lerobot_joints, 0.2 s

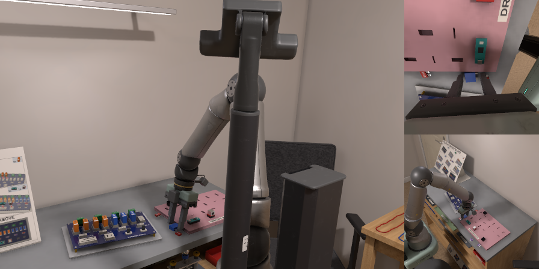R joints 41 14 31 130 7 42 68, 396 -35 22, -2 22 -98, -99 -10 0, 40. Torso joints 439. Base. Camera -530 623 625, 75 -61 -25, -62 -78 4
{"j1.pos": 40.9, "j2.pos": 14.5, "j3.pos": 30.7, "j4.pos": 129.6, "j5.pos": 7.0, "j6.pos": 41.6, "j7.pos": 67.8, "grip.pos": 36, "t1.pos": 438.9, "forward.pos": 0.0, "left.pos": 0.0, "turn_left.pos": 0.0}

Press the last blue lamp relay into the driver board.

{"j1.pos": 42.5, "j2.pos": 15.5, "j3.pos": 32.6, "j4.pos": 130.0, "j5.pos": 5.7, "j6.pos": 40.4, "j7.pos": 69.1, "grip.pos": 36, "t1.pos": 438.9, "forward.pos": 0.0, "left.pos": -0.2, "turn_left.pos": 0.0}
